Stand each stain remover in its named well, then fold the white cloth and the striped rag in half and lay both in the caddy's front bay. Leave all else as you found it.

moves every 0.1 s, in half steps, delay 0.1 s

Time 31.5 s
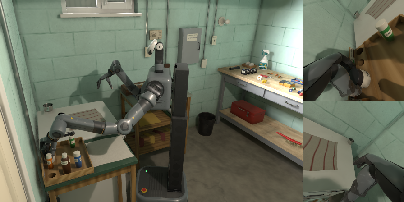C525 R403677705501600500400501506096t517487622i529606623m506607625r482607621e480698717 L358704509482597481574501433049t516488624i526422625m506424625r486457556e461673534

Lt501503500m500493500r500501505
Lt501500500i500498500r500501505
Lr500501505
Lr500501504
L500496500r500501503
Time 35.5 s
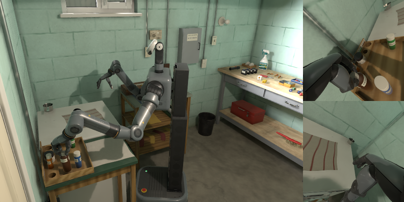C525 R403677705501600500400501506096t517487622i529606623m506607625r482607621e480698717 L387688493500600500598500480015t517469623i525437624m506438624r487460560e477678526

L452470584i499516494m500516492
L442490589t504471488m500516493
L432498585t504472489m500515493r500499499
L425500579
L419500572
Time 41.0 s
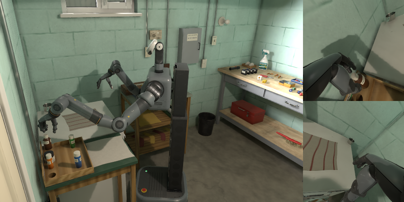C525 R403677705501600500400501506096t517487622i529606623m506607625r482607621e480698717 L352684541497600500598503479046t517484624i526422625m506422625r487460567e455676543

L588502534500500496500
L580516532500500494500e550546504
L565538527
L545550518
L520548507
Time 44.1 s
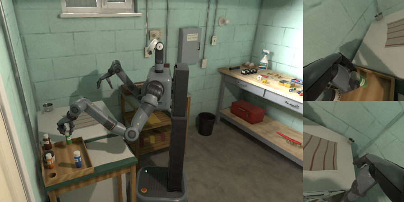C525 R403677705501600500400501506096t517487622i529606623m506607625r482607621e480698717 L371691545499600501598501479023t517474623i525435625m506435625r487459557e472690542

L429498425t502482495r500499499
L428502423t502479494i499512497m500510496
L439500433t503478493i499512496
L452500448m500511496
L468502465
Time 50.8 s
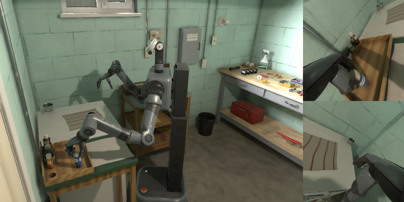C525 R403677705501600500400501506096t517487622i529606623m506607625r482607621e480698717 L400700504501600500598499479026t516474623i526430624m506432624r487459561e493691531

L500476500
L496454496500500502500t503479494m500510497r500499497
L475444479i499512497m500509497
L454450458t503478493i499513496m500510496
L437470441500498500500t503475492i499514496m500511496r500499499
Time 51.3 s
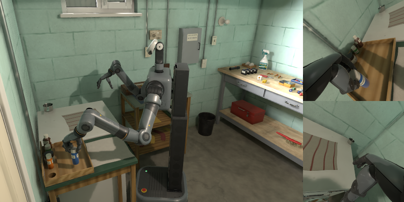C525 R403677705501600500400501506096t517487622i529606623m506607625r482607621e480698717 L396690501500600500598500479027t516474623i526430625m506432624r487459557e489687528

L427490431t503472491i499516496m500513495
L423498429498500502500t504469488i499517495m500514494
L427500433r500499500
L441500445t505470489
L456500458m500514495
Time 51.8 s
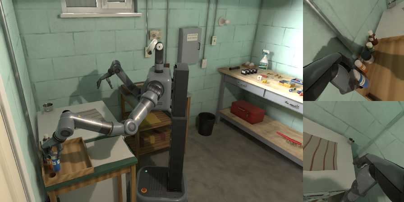C525 R403677705501600500400501506096t517487622i529606623m506607625r482607621e480698717 L377689483500600501598500479026t516474623i526430625m506432624r486457556e469668524

L477502477
L494506492
L500508500t504471490m500513495
L500506502
hold
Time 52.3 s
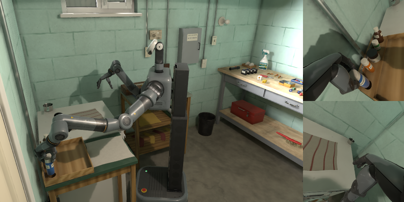C525 R403677705501600500400501506096t517487622i529606623m506607625r482607621e480698717 L372690479500600500598500479026t516474623i526430625m506432624r486457557e462660525

Lt504472490i499516495
L500500500
hold
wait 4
L500496502
hold
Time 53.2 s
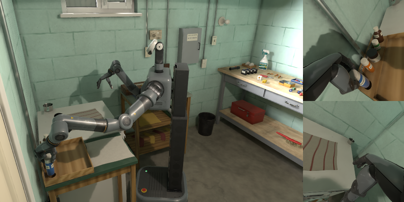C525 R403677705501600500400501506096t517487622i529606623m506607625r482607621e480698717 L372690479500600500598500479026t516474623i526430624m506432624r486457557e462660525

hold
hold
L504502500
L508506500
L506510500
L502516500
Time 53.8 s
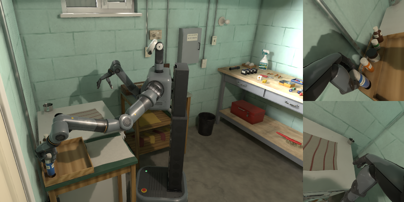C525 R403677705501600500400501506096t517487622i529606623m506607625r482607621e480698717 L373691479500600500598500479026t516474623i526430624m506432624r486457557e463661525

L500526500
L500534500
L500530500
L502522500
L502512500
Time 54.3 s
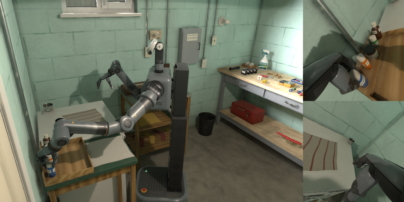C525 R403677705501600500400501506096t517487622i529606623m506607625r482607621e480698717 L373698479500600500598500479026t516474623i526430624m506432624r486457557e464664526

hold
hold
Lt503478494i499512497m500510497
Lt501492498i500504499m500503499
Lt500501500i500499500m500499500
Lt500501500i500499500m500499500
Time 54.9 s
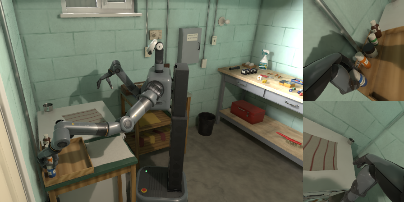C525 R403677705501600500400501506096t517487622i529606623m506607625r482607621e480698717 L373700479500600500598500479027t516474623i526430624m506432624r486457557e464665526

Lt500501500i500498500m500498500
Lt500502500i500498500m500498500
Lt500506500i501494500m500494500r500501501
Lt501507500m500494500r500501505
Lt501505500i500497500
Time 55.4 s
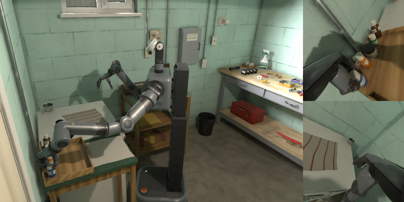C525 R403677705501600500400501506096t517487622i529606623m506607625r482607621e480698717 L373699479499600500598500479035t516478623i526426625m506428625r486457557e464664526

Lr500501505
Li500501500r500501505
Lr500501504
L500498500r500501503
L500482500r500501502
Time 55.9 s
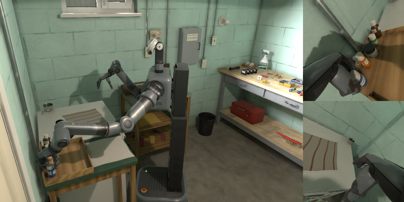C525 R403677705501600500400501506096t517487622i529606623m506607625r482607621e480698717 L373699479500600500598500479044t517483623i526423625m506423625r487459564e464664526

L500462504
L505442516
L510436534t500503500i500497500m500497500
L519456557t500504500i500496500m500496500
L528482579
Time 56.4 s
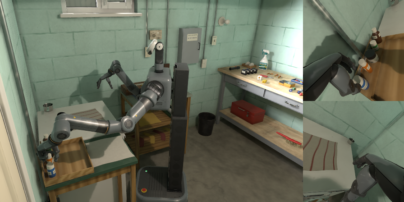C525 R403677705501600500400501506096t517487622i529606623m506607625r482607621e480698717 L374688482499600499598501480045t517484623i526423625m506423625r487460567e466664525

L532496587
L532498587
L532498587
L530498581
L523498563
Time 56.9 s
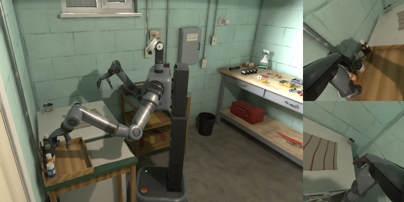C525 R403677705501600500400501506096t517487622i529606623m506607625r482607621e480698717 L382685505499600499598501480051t517487623i527420625m506419625r487460567e477680527

L516500543
L507500522
L502502508
hold
hold
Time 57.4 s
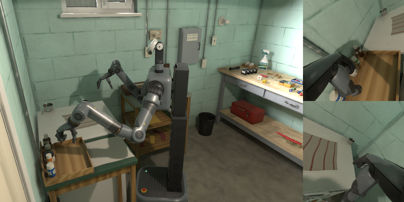C525 R403677705501600500400501506096t517487622i529606623m506607625r482607621e480698717 L386685515499600499598501480051t517487623i527420625m506419625r487460567e480684529

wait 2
Lt500501500i500499500m500501500
Lt500506501i501492501m500511495
Lt500515501i501484501m500529480
Lt500522499i502479499m500534461
Lt500519498m500523459
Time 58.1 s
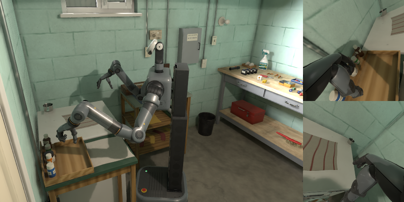C525 R403677705501600500400501506096t517487622i529606623m506607625r482607621e480698717 L386685515499600500598501480057t517497624i528407626m506441612r487460567e480684529

Li501491498m500509475
Lm500501489
Lm500500495
hold
Rm500499500
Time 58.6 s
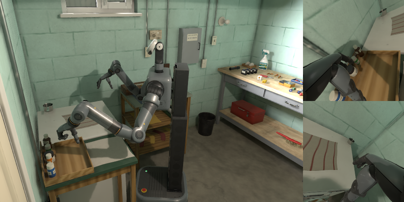C525 R403677705501600500400501506096t517487622i529606623m506607625r482607621e480698717 L386685515499600500598501480070t516512622i529395624m506456577r487460567e480684529

Rm500485500r501492501
Rm500453486r503463497
Ri500499500m500445466r505438472
Rm500458454r504446451
Rm500482465r502473455
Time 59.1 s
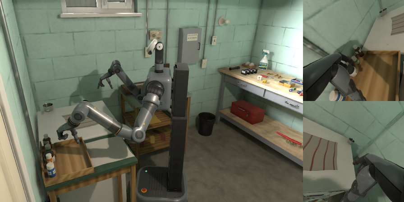C525 R403677705501600500400501506076t517487622i529605624m506554601r486554606e480698717 L386685515499600500598501480070t516512622i529395624m506456575r487460567e480684529

Rr500494475
Rm500498494r500498492
Rr500500495
R502502490t500505502i499490502m500500499r500501496 L501502512t500496501i499510501
R503506470t500511502i498484502 L506504534t500490501i498516501
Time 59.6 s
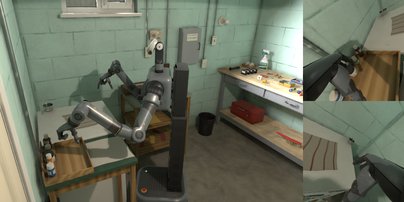C525 R403677705501600500400501506070t517487622i529605624m506544575r487540569e480698717 L386685515499600500598501480070t516512622i529395624m506456575r487460567e480684529

R502512448i499485501 L511508560t500488501i498515501e507524520
R503516426t500510500i499489499 L514510583t500486500i499512500
R504516414t500511500i499490500 L514512597500502500500t500487500i499512500
R504518410t500511500i499490500 L517512601t500487500i499510500
R504522412t500512500i500495500 L517514601t500493500i499505500
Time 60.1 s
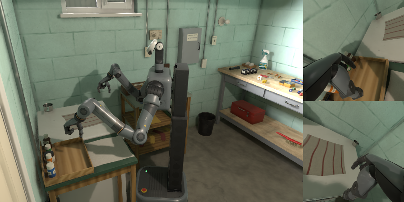C525 R404681687501600501400501506043t517504624i527583625m506544575r487540567e479700712 L389687535499600499598501479040t517493623i527419625m506456575r487460567e483691535

R504524412498500502500t500506500i500499500 L517518601502502498500t500495500i500503500
R504528412t500507500i499491499m500500499r500500499 L517522601
R504534412t500498500i500498500m500500501r500499500 L516526599t500498500i500501500
R504540414t500502500m500500501r500500501 L516528597500502500500t500499500i500503500
R502544414t500505499i500497499m500499500r500501500e493500488 L516532597t500492500i499509499m500500498r500500498
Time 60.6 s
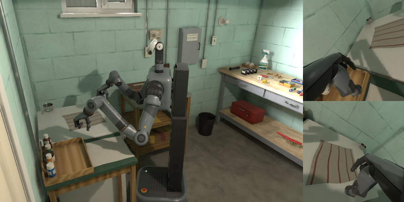C525 R405689662500600500400500506030t517512624i526575625m506544575r487540567e478702704 L394693563500600500598500478031t517486623i526423625m506456575r487460567e487697541

R502548416t501517498i499484497m500500497r500500498e488494499 L516536595t500499500i500501500m500500501r500499500
R504550418t500501500i500501500m500500499r500500499e490496490 L514536595t500499500i500497500m500500501
R505544428m500500501r500500501e486492495 L514532583500502500500t500502500m500500501r500500501
R503532444r500500501e484492499 L511524562
R500520466e492496496 L506514538
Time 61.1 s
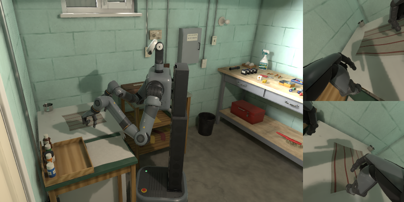C525 R406701641500600501400500506025t517517624i526575625m506544575r487540566e476701701 L398702587500600500597500477028t517484623i526424625m506456575r487459567e489702548

L503506516
Ri500501500
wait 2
R500500500
hold
L500500498
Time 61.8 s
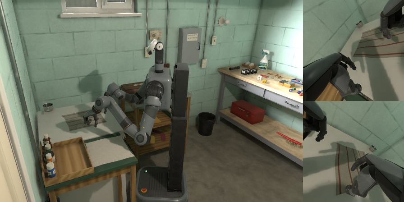C525 R406703638500600500400500506029t517515624i526577625m506543575r487540567e474700701 L398703591500600500597500477028t517484623i526423625m506456575r487460567e489703550

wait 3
B500500503
L500500500 B500500512
B500500527
R502500498 B500500542
R502500496 L502500496 B500500553
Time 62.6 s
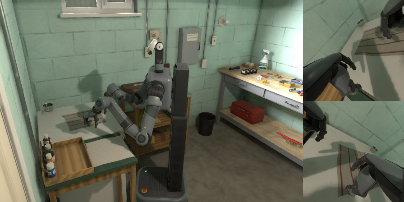C525 R406703634500600500400500503029t517515624i526577625m506543575r487540567e472700699 L400703586500600500598500480028t517484623i526423625m506456575r487460567e492703549

L502500496 B500500562
R500498498 B500500568
R500498498 L500500498 B500500573
B500500575
B500500574
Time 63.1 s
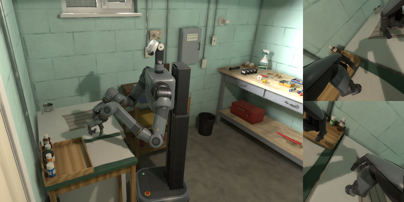C525 R409703605500600500402500479029t517515624i526577625m506543575r487540567e459700684 L415703557500600500600500503028t517484623i526423625m506456575r487460567e513703542

B500500570
B500500564
B500500555
R499500502 B500500544
L498500504 B500500531
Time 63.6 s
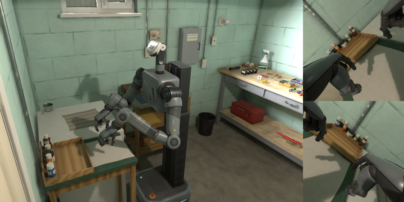C525 R421703576500600500411500455029t517515624i526577625m506543575r487540567e448700664 L438703531500600500596500529028t517484623i526423625m506456575r487460567e537703542

R498500503 B500500518
hold
R498500503 L498498503
hold
hold
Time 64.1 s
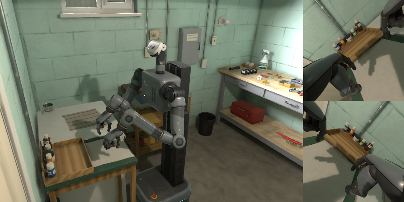C525 R424703569500600500414500449029t517515624i526577625m506543575r487540567e447700660 L445703526500600500594500535028t517484623i526423625m506456575r487460567e543703543

hold
R497522498 L497520501
R492546498 L495542501
R489564496 L493560500
R489570496 L491566499
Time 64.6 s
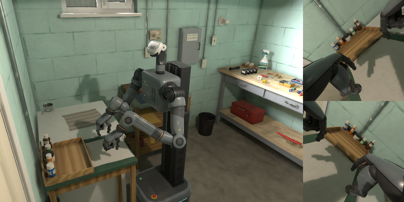C525 R424708569500600500414500450029t517515624i526577625m506543575r487540567e448701662 L444708526500600500594500535028t517484623i526423625m506456575r487460567e544703544

R492560498 L494556499
R497540498 L497540501
R500520500 L500520500
L502506501
R500504500
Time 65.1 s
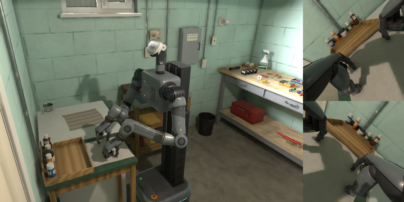C525 R422721569500600500414500450028t517515624i526577625m506543575r487540567e450703666 L442720526500600500594500535028t517484623i526423625m506456575r487460567e548704547

hold
hold
L500504500
Lt500501500
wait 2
R500506500t500505500i500496500 L500506500t500495500i499505500
R500506500501500498500 L500508500501500498500
Ri499496500
Rt500505500i499496500 Li500501500
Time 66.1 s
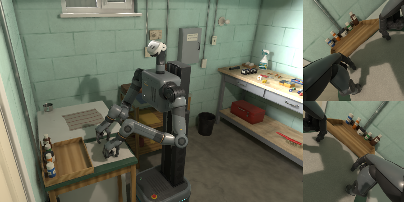C525 R422721569500600500414500450027t516516624i526575625m506543575r487540567e450703666 L443720526499600500594501535028t517484623i526423625m506456575r487460567e548704547

Lt500496500
Ri499495500
Rt501506500 Lt500495500
Ri500494500 Li500501500
Rt501506500i500499500 Lt500495500
Rt501505499i500495499m500500499 Lt501496499i500504499m500500499
Rt501509498i499490498m500500498r500500498 Lt501492499i499508499m500500497r500500498
Rt501512497i499487497m500500497r500500497 Lt501489498i499511498r500500497
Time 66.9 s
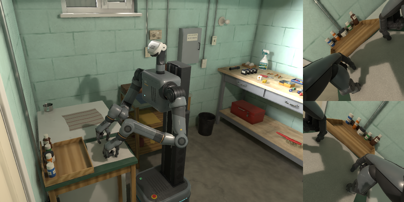C525 R422721569501600500414501450021t516520624i526572625m506544575r487540567e450703666 L443720526500600500594500535025t516481624i526423625m506456575r487460567e548704547

Rm500500497 Lm500500497
Rt501510499m500500497r500500497 Lt501489498i499507499m500500497r500500497
Rt501507499i500498500m500500497r500500497 Lt501489499i500504500m500500497r500500497
Rt501506499m500500497 Lt501490499i500503500m500500497r500500497
Rt501507499i500498500m500500497r500500497 Lt501490499i500503500m500500497r500500497
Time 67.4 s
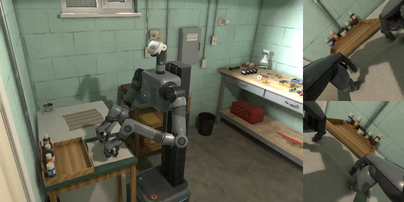C525 R423721569501600500414501449007t517528623i525560623m506544570r487540562e450703666 L443720527500600500594500535015t516476623i525434623m506456570r487460562e548704547

Rt501506499i500497500m500500497 Lt501489498i500504499m500500497r500500497
Rt501507499m500500497r500501497 Lt501489498m500500497
Rt500506499i500497500m500500497 Lt501490498i500503500m500500497r500499498
Rt500507499i500497499r500501498 Li500502500
Rt500506499i500497499m500501498r500501498 Lt501492499i500502500m500499498r500499499
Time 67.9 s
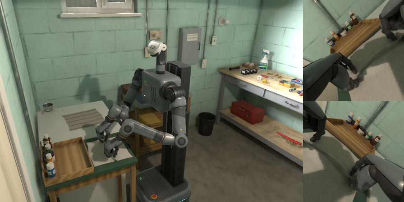C525 R423721569501600500414501449001t517533622i524557623m506544565r487541558e450703666 L443720526500600500594500535006t517470623i525439623m506456565r487459558e548704547

Rr500501499 Li500502500r500499499
Rt501505499i500498500r500501499 Lt501492499i500502500r500499499
Lt501492498i500503499r500499499
Ri500498500 Lt501492498i500503499
Rt500505499 Lt501492498
Ri500498500
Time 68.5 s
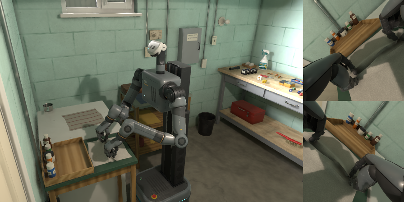C525 R422721569501600500414501450000t517536622i524554622m506545564r486543556e450703666 L443720526500600500594500535000t517465622i524443622m506455563r486457556e548704547

hold
Rt501506499i500497499 Li500501500
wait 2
R496502500i500497499 L497502498t501495499i500501500
R496496500t501507498i500496499 L497496498
R497476498 L497476498i500502500
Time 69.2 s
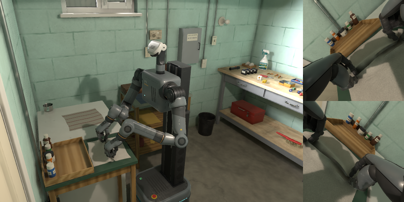C525 R422721569501600500414501450000t517538622i524553623m506545564r486543556e450703666 L443720526500600500594500535000t518460622i524445622m506455563r486457556e548704547

R499454497 L499452502t500496499
R503446499t501507498i500495498 L501442503i500503499
R503450499 L501448503
R501470498 L499470502i500504499
Lt501497499
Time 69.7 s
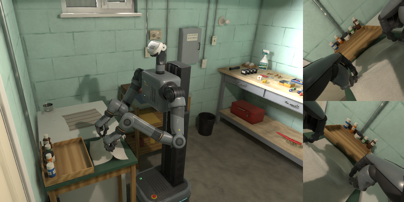C525 R422709568501600500414501450000t517538622i524553623m506545564r486543556e448701662 L443709527500600500594500534000t517458621i524445622m506455563r486457556e543703544

R500500500
Lt501496499
hold
R497486498 L498486499
R491464495 L492464498i500504499
R484438492e459470475 L484436492
R477416488e441454469 L475414487t501496499
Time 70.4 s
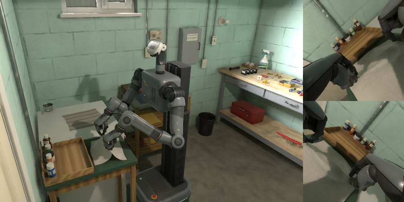C525 R422707568501600500414501450000t517538622i524554623m506545564r486543556e447700659 L442706526500600500594500535000t517458621i524446623m506455563r486457556e540703542

R462412482499500502500e449452460 L460412481499500502500i500504499
R450426474497498505500 L450426474499500506500t499504502i500497502m500501512r500502510
R465458481 L466460482t500502502i500499502
L490488494t500500501i500501501
Li500504500r500500503
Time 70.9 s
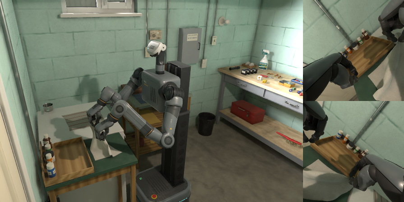C525 R412687563499600499414499449000t517538622i524554623m506545564r486543556e436689650 L432686521498600499594502534000t517460623i524444625m506457572r487460564e524696535

R502498501 Lt500499500i500502500
Lt500496499i499505498m500500498r500500499
Lt501491497i499509496m500500497r500500497
Lt501490497i499510496m500500497
Lt501497499i500503499m500500497r500500497
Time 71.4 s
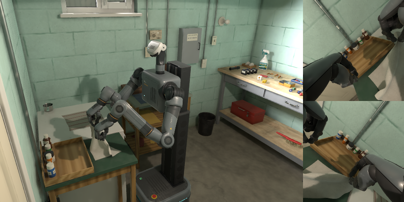C525 R411687562498600499414498449000t517538622i524554623m506545564r486543556e436689650 L432686521497600499594503535000t516458623i524448624m506456574r487459565e524696535

Li500502499m500500497r500500497
Lt501499499i500502499m500500497r500500497
Lm500500497r500499498
hold
hold
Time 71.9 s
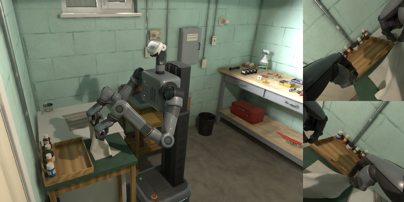C525 R412687563498600499414498449000t517538622i524554623m506545564r486543556e436689650 L432686521497600499594503535000t516459623i524448624m506456569r487459561e524696535

Lm500500501
Lm500500501r500500501
L504508505504500500500t500502500i500498500m500500502
L509518508512498503500t500513501i501488501m500500504r500501504
L513526510516496505500t501521501i502480501m500500505r500501505
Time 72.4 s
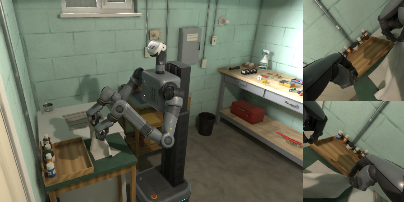C525 R412687563498600499414498449000t517538622i524554623m506545564r486543556e436689650 L433687522497600501594502535000t516459623i524447624m506456569r487459561e525696535

L514528511515496507500t501519501i502481501m500500505r500501505
L515528514515498507500i501489500
L515530514516498505500t500505500m500500501
L514530511516496505500
L514530511516496505500
